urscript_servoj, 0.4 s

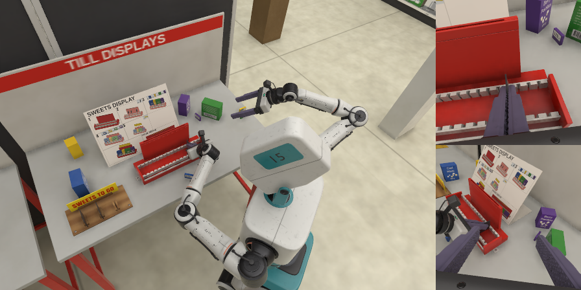R joints 62 125 -35 132 -61 47 5, 397 -375 1160, 80 20 -57, 25 -97 0, 100. L joints 77 -12 -85 72 -147 65 61, 571 -233 921, 66 -38 -65, -50 -87 0, 2. Torso joints 319. Base. Camera 74 541 2108, 25 -56 -79, -89 -46 5
servoj([1.0875, 2.1751, -0.6057, 2.2986, -1.0674, 0.8165, 0.0872]) # right
rq_move(56) # right
servoj([1.3417, -0.2020, -1.4839, 1.2566, -2.5626, 1.1308, 1.0706]) # left
rq_move(250) # left
set_torso([0.319])
set_base([0.000, 0.000, 0.0000])

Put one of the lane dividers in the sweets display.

servoj([1.0865, 2.1746, -0.6056, 2.2979, -1.0677, 0.8164, 0.0872]) # right
servoj([1.3345, -0.2025, -1.4893, 1.2535, -2.5705, 1.1245, 1.0740]) # left
rq_move(221) # left
set_base([0.000, 0.000, 0.0001])
